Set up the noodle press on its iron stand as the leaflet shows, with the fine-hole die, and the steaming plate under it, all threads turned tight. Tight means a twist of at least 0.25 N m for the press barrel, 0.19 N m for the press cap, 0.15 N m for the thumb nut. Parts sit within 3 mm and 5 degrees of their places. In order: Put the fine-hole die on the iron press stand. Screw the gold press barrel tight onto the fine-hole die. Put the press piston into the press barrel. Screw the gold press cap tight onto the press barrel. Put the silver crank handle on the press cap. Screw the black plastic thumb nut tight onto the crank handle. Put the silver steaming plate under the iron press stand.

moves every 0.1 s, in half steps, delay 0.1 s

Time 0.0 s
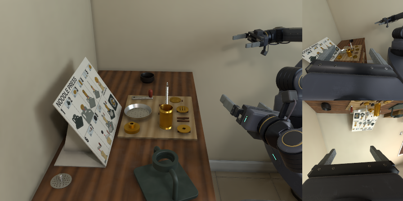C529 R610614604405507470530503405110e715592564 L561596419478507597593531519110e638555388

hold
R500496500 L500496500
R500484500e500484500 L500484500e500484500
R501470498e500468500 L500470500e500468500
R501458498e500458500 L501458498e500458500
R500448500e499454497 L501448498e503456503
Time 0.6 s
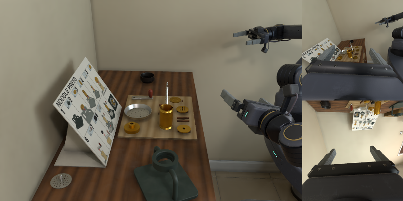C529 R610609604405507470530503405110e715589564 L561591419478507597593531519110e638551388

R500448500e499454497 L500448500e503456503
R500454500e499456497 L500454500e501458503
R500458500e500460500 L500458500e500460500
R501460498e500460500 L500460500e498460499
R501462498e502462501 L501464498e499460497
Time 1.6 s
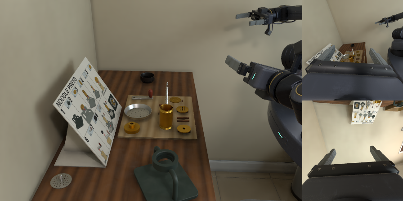C529 R610585604405507470530503405110e715565563 L561567419478507597593531519110e638528388

L500492500
hold
hold
hold
hold
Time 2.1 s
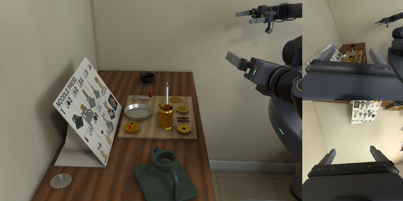C529 R610584604405507470530503405110e715562564 L561566419478507597593531519110e638524388

B502501503
B510507516
B520515533
B528521546
B531524551
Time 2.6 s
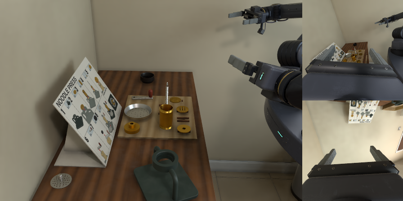C529 R596584597407507464537503407110e706562563 L560565409471507596592531525110e638524384

B529522547
B520515533
B508506515
hold
hold
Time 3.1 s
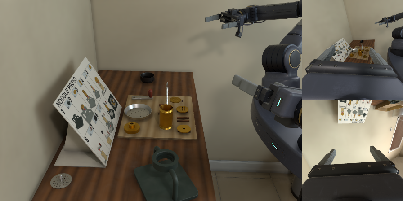C529 R570584579412507453547503412110e682562560 L557566388460507592588531536110e638524372

hold
hold
hold
hold
R497502497500500500466
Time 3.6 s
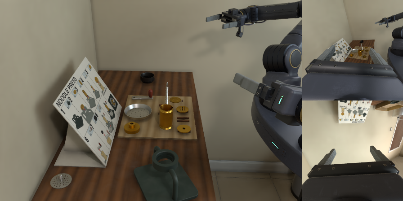C529 R571584580412507453547503412110e682562560 L557566389460507592588531536110e638524373

R481510478508500496500
R460522457516498491500
R442534438528498487500
R432542425537498486500
R428548419547494483500
